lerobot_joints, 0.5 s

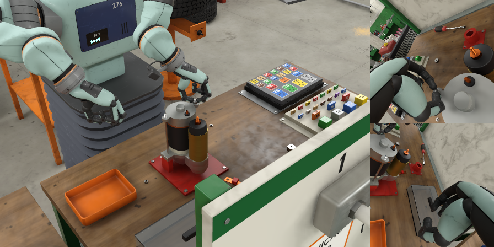R joints 128 88 -121 123 113 -41 23, 446 -219 251, 0 1 -100, 76 65 0, 8, tips 15 25 91, 15 54 92, 6 36 62. L joints 147 15 -132 108 133 -67 162, 420 47 181, 0 1 -100, -60 -80 0, 1, tips 15 -29 91, 17 -46 92, 5 -38 52. Torso joints 279. Base. Camera 1133 -520 795, -64 48 -60, 62 79 -3
{"right_j1.pos": 128.1, "right_j2.pos": 87.6, "right_j3.pos": -121.1, "right_j4.pos": 122.6, "right_j5.pos": 113.3, "right_j6.pos": -40.8, "right_j7.pos": 23.3, "right_grip.pos": 10, "right_thumb_x.pos": 14.7, "right_thumb_y.pos": 24.7, "right_thumb_z.pos": 90.6, "right_index_x.pos": 14.5, "right_index_y.pos": 54.3, "right_index_z.pos": 92.0, "right_middle_x.pos": 5.6, "right_middle_y.pos": 36.0, "right_middle_z.pos": 62.0, "left_j1.pos": 146.9, "left_j2.pos": 15.2, "left_j3.pos": -132.2, "left_j4.pos": 108.3, "left_j5.pos": 132.9, "left_j6.pos": -67.4, "left_j7.pos": 161.6, "left_grip.pos": 1, "left_thumb_x.pos": 15.1, "left_thumb_y.pos": -28.5, "left_thumb_z.pos": 91.0, "left_index_x.pos": 17.2, "left_index_y.pos": -46.2, "left_index_z.pos": 91.8, "left_middle_x.pos": 5.2, "left_middle_y.pos": -38.0, "left_middle_z.pos": 52.3, "t1.pos": 278.6, "forward.pos": 0.0, "left.pos": 0.0, "turn_left.pos": 0.0}

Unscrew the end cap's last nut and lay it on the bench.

{"right_j1.pos": 128.2, "right_j2.pos": 87.7, "right_j3.pos": -121.1, "right_j4.pos": 122.6, "right_j5.pos": 113.3, "right_j6.pos": -40.8, "right_j7.pos": 23.2, "right_grip.pos": 10, "right_thumb_x.pos": 14.8, "right_thumb_y.pos": 24.7, "right_thumb_z.pos": 90.5, "right_index_x.pos": 14.5, "right_index_y.pos": 54.2, "right_index_z.pos": 91.9, "right_middle_x.pos": 5.6, "right_middle_y.pos": 36.1, "right_middle_z.pos": 62.1, "left_j1.pos": 146.6, "left_j2.pos": 12.6, "left_j3.pos": -133.2, "left_j4.pos": 103.7, "left_j5.pos": 143.2, "left_j6.pos": -71.8, "left_j7.pos": 165.0, "left_grip.pos": 7, "left_thumb_x.pos": 14.9, "left_thumb_y.pos": -25.1, "left_thumb_z.pos": 91.0, "left_index_x.pos": 17.1, "left_index_y.pos": -49.5, "left_index_z.pos": 91.7, "left_middle_x.pos": 5.2, "left_middle_y.pos": -38.0, "left_middle_z.pos": 52.2, "t1.pos": 278.5, "forward.pos": 0.0, "left.pos": 0.1, "turn_left.pos": 0.0}
